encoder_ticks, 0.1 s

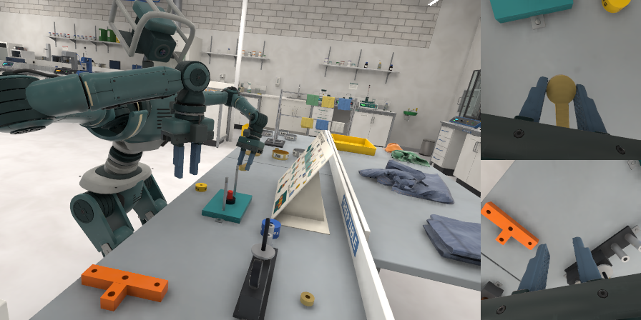R joints 125 79 -104 124 -73 103 -105, 331 -332 231, 0 1 -100, 48 88 1, 32. L joints 103 66 -113 120 -72 69 -68, 355 220 89, -14 -31 -94, -90 43 0, 35. Torso joints 350. Base. Camera 571 -902 448, -19 94 -28, 97 23 11
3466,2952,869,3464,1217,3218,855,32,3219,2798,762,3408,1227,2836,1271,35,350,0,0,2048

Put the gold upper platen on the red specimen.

3464,2953,868,3466,1215,3215,854,32,3280,2775,772,3456,1236,2807,1506,25,352,0,0,2048
